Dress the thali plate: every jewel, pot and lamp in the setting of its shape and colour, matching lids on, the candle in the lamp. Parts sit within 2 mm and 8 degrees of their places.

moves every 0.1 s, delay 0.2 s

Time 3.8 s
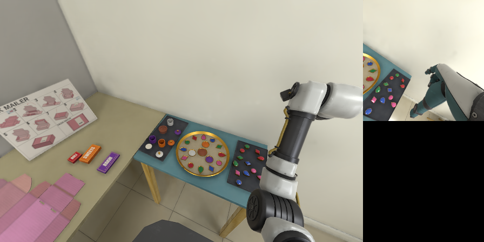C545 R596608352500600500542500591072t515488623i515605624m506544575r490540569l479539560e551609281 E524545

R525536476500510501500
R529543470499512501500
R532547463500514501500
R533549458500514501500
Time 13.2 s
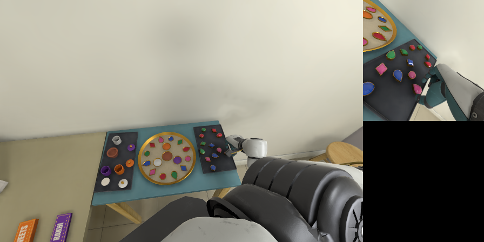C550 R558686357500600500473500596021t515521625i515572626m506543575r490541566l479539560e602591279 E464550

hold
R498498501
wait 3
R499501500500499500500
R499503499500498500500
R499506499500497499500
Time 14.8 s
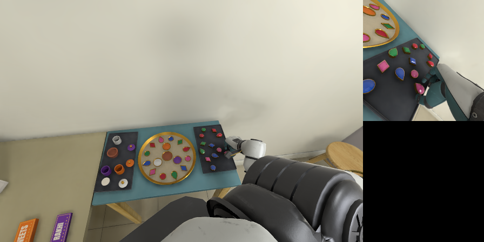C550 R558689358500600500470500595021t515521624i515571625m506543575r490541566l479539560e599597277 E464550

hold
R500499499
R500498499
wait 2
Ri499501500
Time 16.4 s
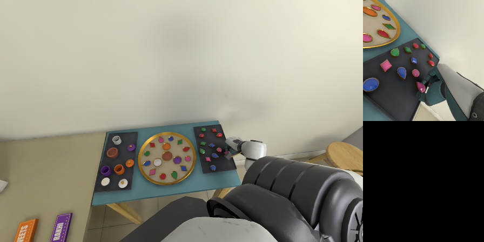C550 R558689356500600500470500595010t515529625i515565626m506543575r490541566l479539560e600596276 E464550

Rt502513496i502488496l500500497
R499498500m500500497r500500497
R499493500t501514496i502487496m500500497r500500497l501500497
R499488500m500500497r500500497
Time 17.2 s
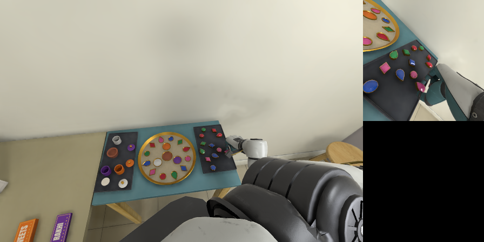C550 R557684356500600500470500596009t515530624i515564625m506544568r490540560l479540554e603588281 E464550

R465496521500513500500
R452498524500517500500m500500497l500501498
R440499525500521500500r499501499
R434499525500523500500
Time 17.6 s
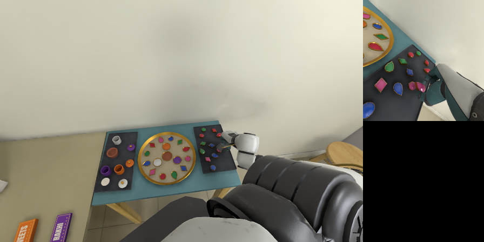C550 R547682363500600500485500599009t515530624i515564625m507544565r491541557l479540552e594604277 E464550

R430499524500525500500t502513496m500501498r499501499l500501499
R428499522500526500500
R426499520500527500500
R427499516500528500500
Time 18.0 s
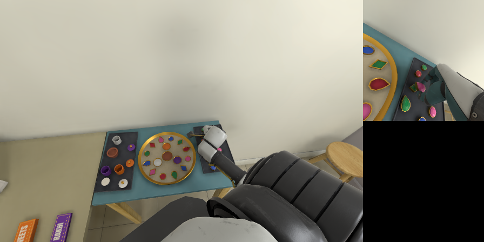C550 R522682372500600500516500599009t515530624i515564625m507545563r490542556l478541551e556631276 E464550

R425499513500528500500
R425499509500528500500
R427500505500527499500
R431503502500527499500
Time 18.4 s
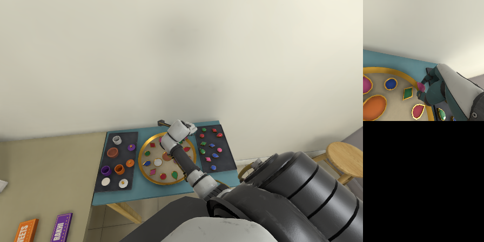C550 R495682377499600500551501586009t516530624i515564625m507545562r490542556l478541551e518633283 E464550

R442505499500523500500
R454507497501518500500
R473506496500511500500
R486505497500506500500
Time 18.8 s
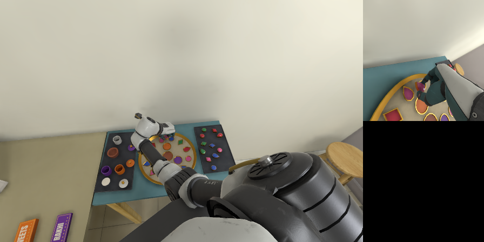C550 R472684378500600500574500567009t516530624i515564625m507545562r490542556l478541551e496623293 E464550

hold
R498500499
hold
hold
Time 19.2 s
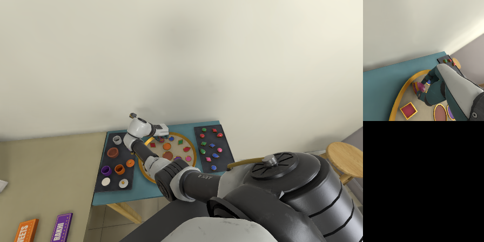C550 R468686377500600500578500563009t516530624i515564625m507545562r490542556l478541551e492620295 E464550

hold
hold
R501499498
R502499497
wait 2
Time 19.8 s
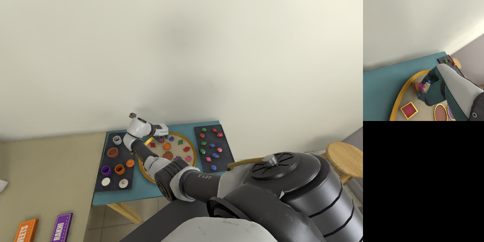C550 R468686377500600500578500563009t516530624i515564625m507545562r490542556l478541551e492620295 E464550

hold
hold
R499500499500501500500
R499502498
R500504498501501500500
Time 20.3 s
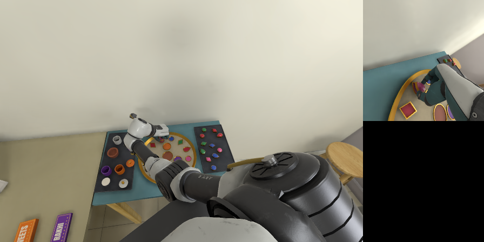C550 R469686377500600500578500563009t516530624i515564625m507545562r490542556l478541551e492620295 E464550

R500504498501501500500
R500504498
R499502499
R500501499
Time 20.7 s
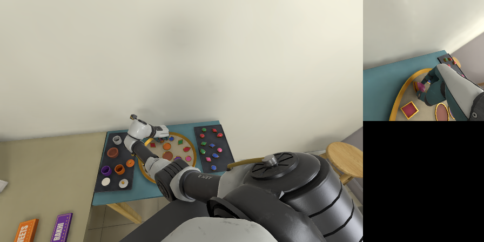C550 R468688377500600500579500562009t516530624i515564625m507545562r490542556l478541551e492620296 E464550

hold
hold
R500499499t500507499i501494499
Rt500501500i500500501
R500498499t500498500i500502500
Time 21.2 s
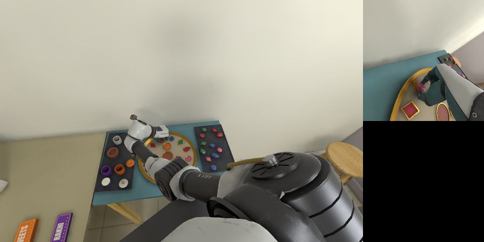C550 R468689377500600501579500562009t516530624i515564625m507545562r490542556l478541551e492620296 E464550

R500497499t500496500i500504500
R500492498t500493500i500507499m500500502r500499502l500499501
R500484498500500501500m500498507r501497503l500498505
R499475498m500499509r500499506
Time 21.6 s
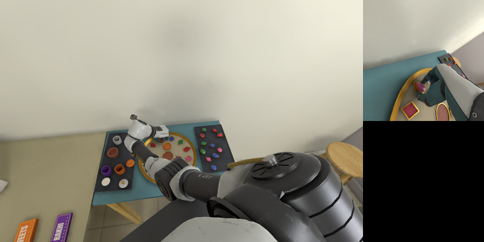C550 R469688377500600500579500562016t515526624i515568626m507545563r490542556l478541551e492620296 E464550

R500470499i500501500m500499507r500499504
R500475499m500500505r500500503l501500502
R500485499r500500502l501500502
Rm500500502r500500502
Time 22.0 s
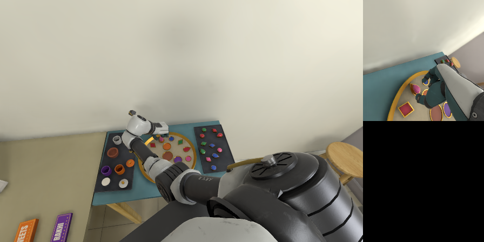C550 R469679377499600500579501562021t515522624i515572625m507543572r490540562l478539556e493621293 E464550

Rr500500502l500500502
R500498499r500500502l500500502
Rr500500502
hold
Rr500500501 B500503505
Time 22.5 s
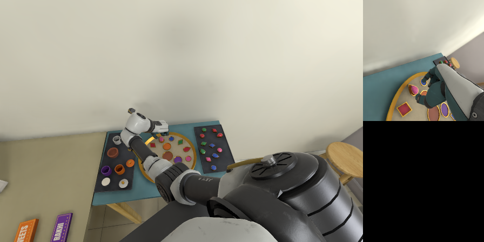C550 R468678377499600500579501562021t515522624i515572625m507543573r490540565l478539559e492621293 E464550

B500513519
Rm500500501 B499526537
R496497497500500499500 B498536552
B497539557
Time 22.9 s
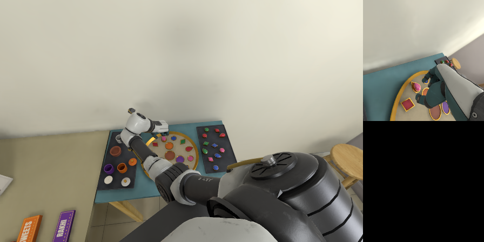C551 R467678376499600500579501562021t515522624i515572625m507543574r490540566l478539559e489621291 E464550

B498537554
B499528541
B499514521
hold
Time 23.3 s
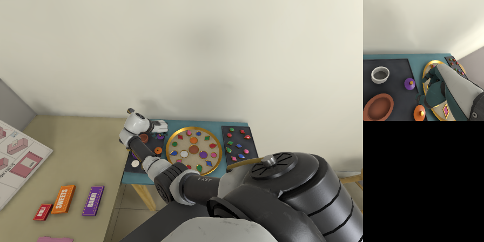C550 R469677377500600500579500562021t515522624i515572625m507543574r490540566l478539559e495621295 E464550

hold
hold
hold
hold
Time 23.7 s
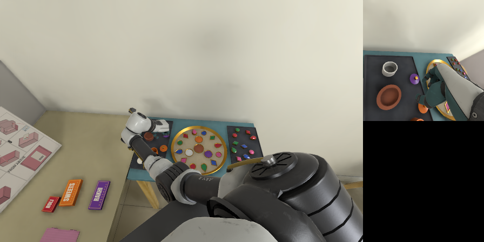C550 R468678377499600500579501562021t515522624i515572625m507543574r490540566l478539559e491621293 E464550

hold
hold
hold
hold
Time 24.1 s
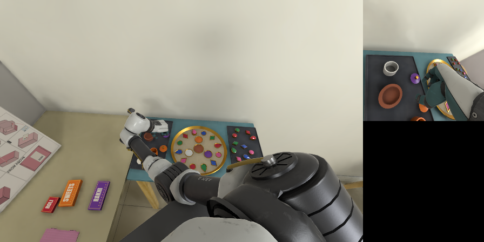C550 R469678377500600500579500562021t515522624i515572625m507543574r490540566l478539559e493621294 E464550

hold
hold
R502498498
R506498498
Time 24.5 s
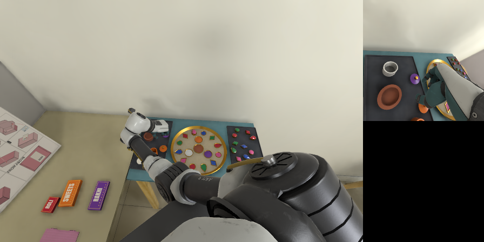C550 R468678377500600500579500562021t515522624i515572625m507543574r490540566l478539559e492621293 E464550

R519499497
R533499496
R550500494
R562501492501499499500
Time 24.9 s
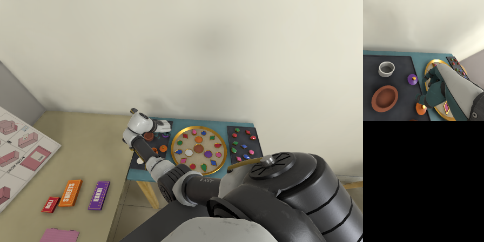C550 R475678376500600500579500562021t515522624i515572625m507543574r490540566l478539559e497624291 E464550

R570502491
R573502491
R574501492500499500500
R573501492
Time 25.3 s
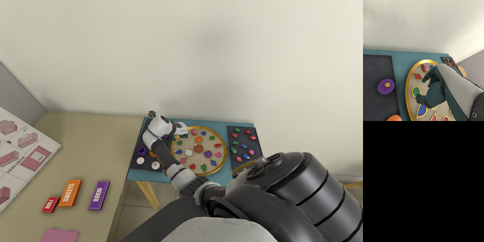C550 R500679374500600501578499563021t515522624i515572625m507543574r490540566l478539559e516633285 E464550

R573501492
R573502492
R573502492500499499500
R574502492
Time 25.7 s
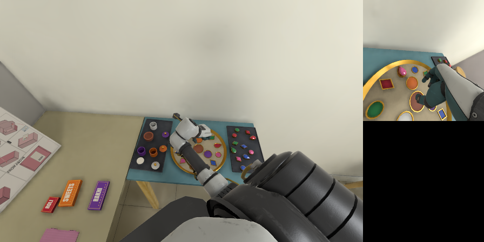C550 R527680371500600501577500563021t515522624i515572625m507543574r490540566l478539559e542634281 E464550

R573501492
R572501492
R570501493500499500500
R566502493
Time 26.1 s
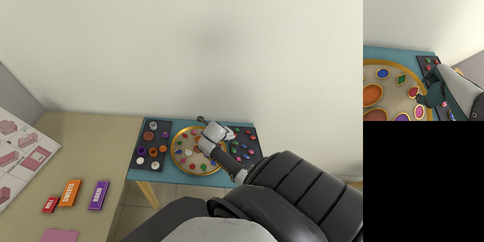C550 R555681368500600501577499564021t515522624i515572625m507543574r490540566l478539559e573623280 E464550

R556502494
R544502495
R527501498
R514500499
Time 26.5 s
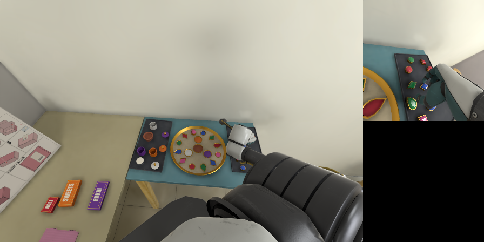C550 R577683366500600501576500565021t515522624i515572625m507543574r490540566l478539559e593603283 E464550

hold
hold
R499499500
hold
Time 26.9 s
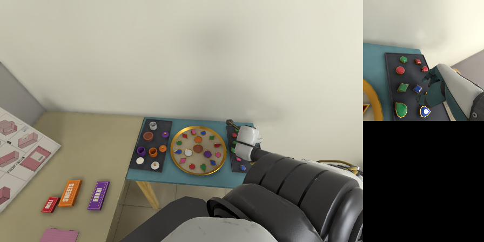C550 R581683366500600501576500565021t515522624i515572625m507543574r490540566l478539559e596600283 E464550

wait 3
R498498501
R497498501
hold
hold
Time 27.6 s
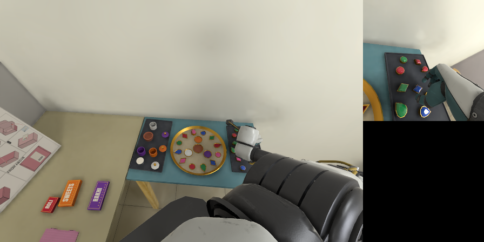C550 R581683366500600501576500565021t515522624i515572625m507543574r490540566l478539559e595600283 E464550

hold
R500501500499499500500
R500504501
R500508501
R499510500
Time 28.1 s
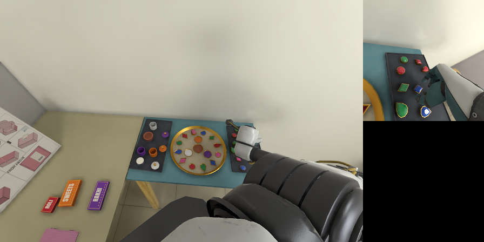C550 R581684366500600500576500565021t515522624i515572625m507543574r490540566l478539559e595601283 E464550

R499509500
R499507500
R499503500
R498501500
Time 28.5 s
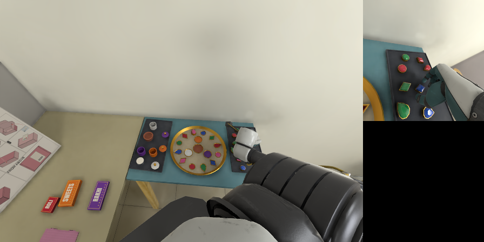C550 R581688366500600500576500565021t515522624i515572625m507543574r490540566l478539559e592606282 E464550

hold
hold
hold
Rt500505500i500496500
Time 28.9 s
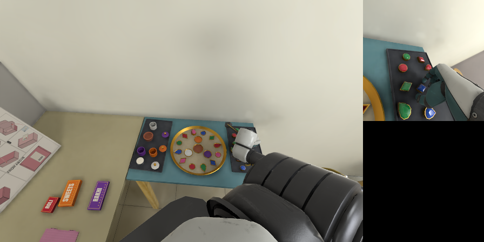C550 R581688366500600500576500565021t515522624i515572625m507543574r490540566l478539559e591607281 E464550

R499499500
Rt500505500i500495500
Rt500504500i500495500
R499499500t500504500i500495500
Rt499504500i500495500
Rt499504500i500495500
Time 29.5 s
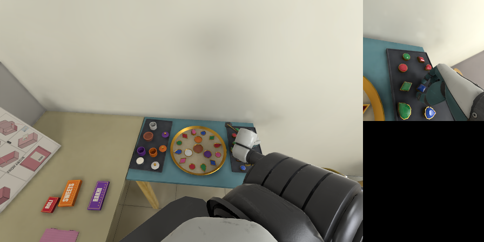C550 R581689366500600500576500565012t516528624i515566625m507543574r490540566l478539559e591607281 E464550

Rt499500500i500497500
Rt501504499i501495499m500501499
Rt501509497i501491497m500500497r500500497l501500498
Rt502514496i502488496
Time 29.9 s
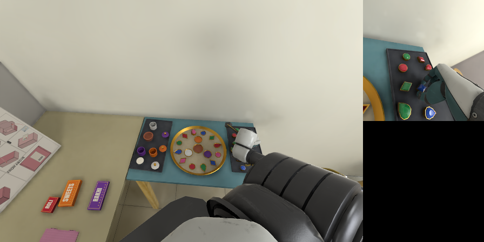C550 R581689366500600500576500565008t515529625i515563626m507543574r490540566l478539559e591607281 E464550

R499498500t501513496m500500497r500500497l501501497
R499493500t501513496i502488496m500500497r500500497
R498488499m500500497r500500497l500500498
R494484497500502499500m500500497r500500497l500500498
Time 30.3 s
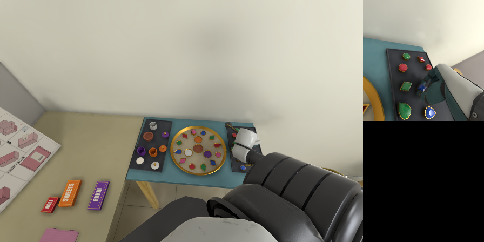C550 R581688366500600500576500565006t515531624i515562625m507544570r490540562l479540556e591606281 E464550

R488483494500504499500
R474486487500510500500i502487496m500500497r500501497l500501498
R461491480500516500500
R446496473500522500500m500500497r500501498l500501498
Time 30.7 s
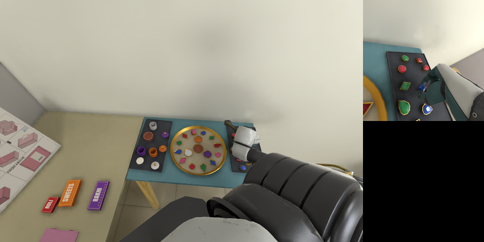C550 R577683364501600500579499561006t515531624i515562625m507544567r490540559l479540554e593604282 E464550

R437498469500525500500
R433501466499526500500m500501498r500501498l500501498
R434504467499526500500
R444507471499522500500
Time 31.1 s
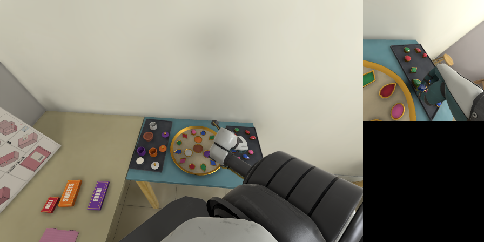C550 R556682353500600500594500534007t515531624i515562625m507544564r490541557l478541552e570625273 E464550

R456508478500517500500m500501499r499502499
R473507486500511500500
R486505493500506500500
R495502497
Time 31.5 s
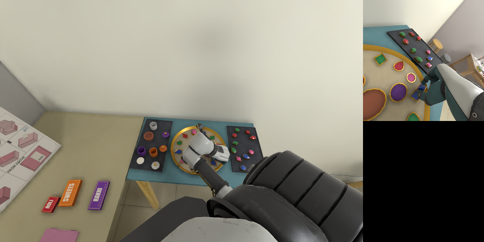C550 R539685344500600500599500511007t515531624i515562625m507545563r490543556l478542551e548635268 E464550

hold
hold
hold
R499501500500501500500
R499503499
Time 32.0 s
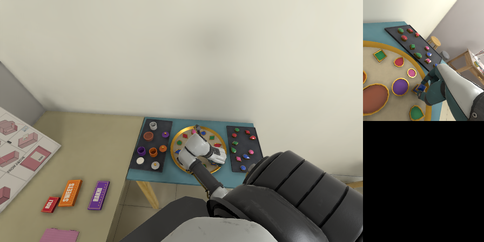C550 R538686343500600500600500509007t515531624i515562625m507545563r490543555l478542551e546635268 E464550

R499505500500502500500
R499505500
R499505500
R499504499
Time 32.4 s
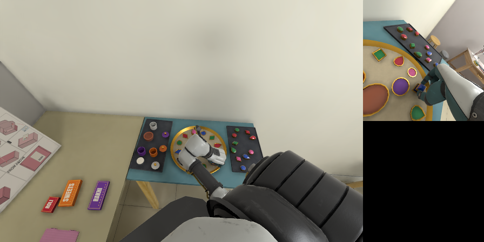C550 R538688343500600500600500507007t515531624i515562625m507545563r490543555l478542551e545635268 E464550

hold
hold
Rt501509498i501490497
R499499500t500503499i500497499
Rt500499500i500501500
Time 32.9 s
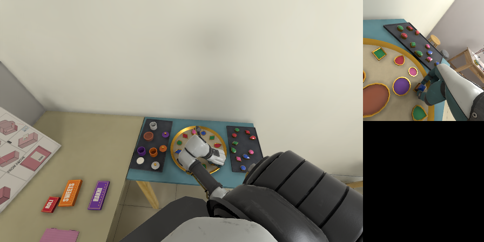C550 R538689343500600500600500507007t515531624i515562625m507545563r490543555l478542551e545635268 E464550

R499498500t500497500i500503500
R499495499t500495500i500505500
R499491499t500490500i500510500m500498503r500498504l501498503
R500486499t500493500i500508500m499499506l500499503
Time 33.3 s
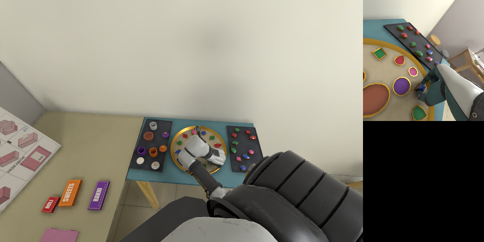C550 R537688343500600500600500507012t515528624i515565625m507545563r490543555l478542551e545635268 E464550

R503484499r500498507l501498506
R510486498501499500500i500501500m499500506r500500504l500499503
R520492495503498500500m500500506r500500503
R536497491505496500500m500500502r500500502l500500502
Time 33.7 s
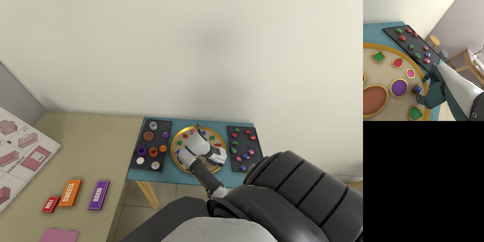C550 R539684343500600500600500507022t515521624i515573625m506544569r490541562l478540556e548635268 E464550

R549498487507495500500m500500502r500500502
R558499485508495500500m500500502r500500502
R558499485508495501500m500500502r500500502l501500502
R550500487507495501500
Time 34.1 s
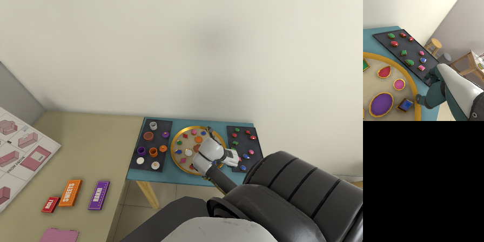C550 R556683339499600508599500513022t515521624i515573625m506544573r490541564l478540558e570626262 E464550

R537500490506496501500r500499501
R522500494
R511499497502499500500
R503499500
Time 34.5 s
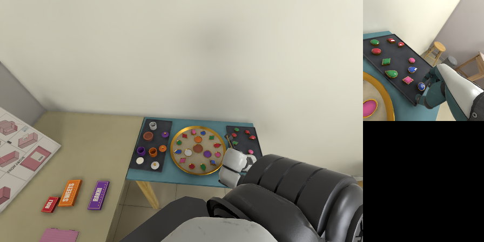C550 R571684335497599516598500518022t515521624i515573625m506544574r490540566l479539560e590610260 E464550

hold
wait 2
R499501500
R499504500
R499507500
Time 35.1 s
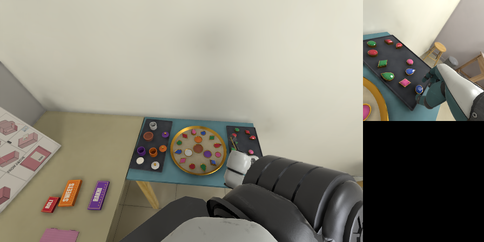C550 R572684335497599517598500518022t515521624i515573625m506544574r490540566l479539560e591609260 E464550

R499508500
R499508500500499500500
R499506500
R499503500
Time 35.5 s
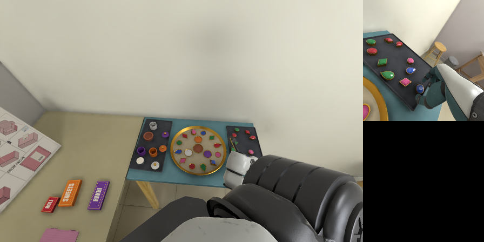C550 R573687335497599517598500518022t515521624i515573625m506544574r490540566l479539560e589611259 E464550

R499501500
hold
hold
hold
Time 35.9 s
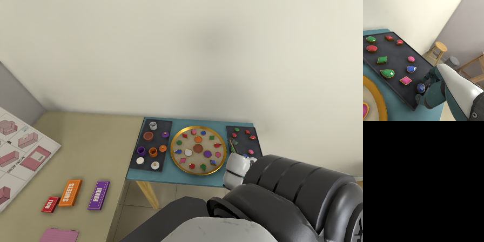C550 R573688335497599517598500519022t515521624i515573625m506544574r490540566l479539560e588612258 E464550

R498499501t500504500i500495500
hold
R498500501t500504500i500495500
Rt500504500i500495500
Ri500495500
Rt500503500i500495500
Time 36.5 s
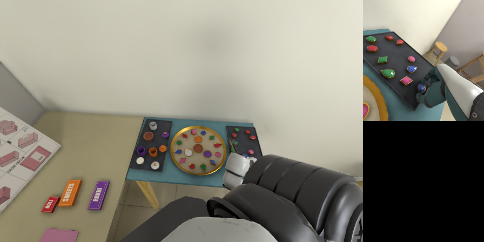C550 R573689336497599517598500519016t515525624i515568625m506544574r490540566l479539560e588612258 E464550

Rt500504500i500495500
Rt500503500i500496499
Rt500507498i501492497m500500498r500500498l500500498
R498498500t501512497i502487496m500500497r500500497
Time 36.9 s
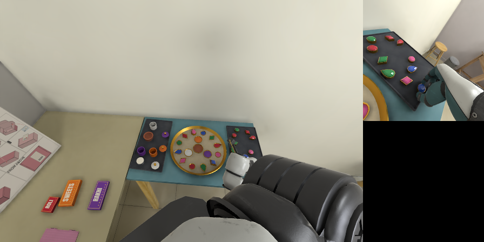C550 R573689336497599517598500519012t515527625i515565626m506544574r490540566l479539560e588612258 E464550

R498494501t501512496i502488496m500500497l501500497
R497488502t501514497m500500497r500500497
R493483508i501488497m500500497r500500497l501501498
R486482516t501513497m500500497l500500498
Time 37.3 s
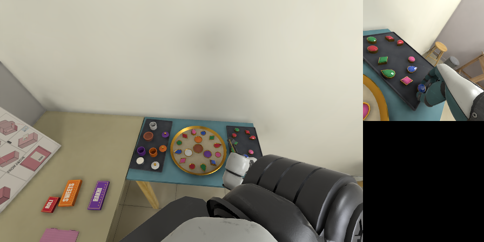C550 R572687336497599517598500519011t515528624i516563625m506544571r490540563l479539557e589611259 E464550

R475486530m500500497r500500497l500500498
R465492542
R456497553500501500500i502487496m500500497r500501497l500501498
R452500558
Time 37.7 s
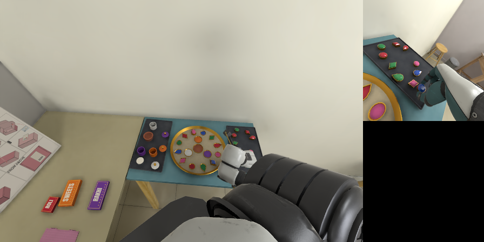C550 R564682346497598517598500519011t515528624i515564626m506544567r490540560l479540554e582618266 E464550

R450501560m500500497r500501498l500501498
R450502560
R450502560
R452503557m500501499r500501499l500501499
